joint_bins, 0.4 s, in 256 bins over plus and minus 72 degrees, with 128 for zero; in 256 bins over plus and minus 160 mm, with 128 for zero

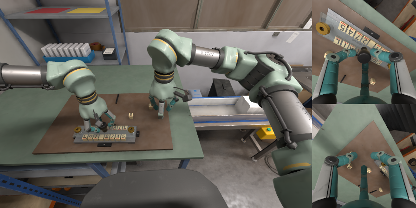R joints 94 21 -79 108 -127 126 115, 435 -48 1064, 0 0 -100, -32 95 0, 38, tips 0 -27 146, 23 14 147, -23 13 147. L joints 110 44 -114 120 -108 89 -165, 426 203 997, 0 0 -100, -85 52 0, 37, tips 0 26 146, 22 -18 146, -24 -10 146. Torso joints 393. Base. Head -3 45. Camera 108 -4 1430, 70 -4 -71, -6 -100 0

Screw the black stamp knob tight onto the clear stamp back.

128 128 128 128 128 128 128 68 128 128 128 128 128 128 128 128 128 130 128 129 128 130 129 127 73 128 130 129 130 130 129 128 126 128 128 128 128 128 128 128
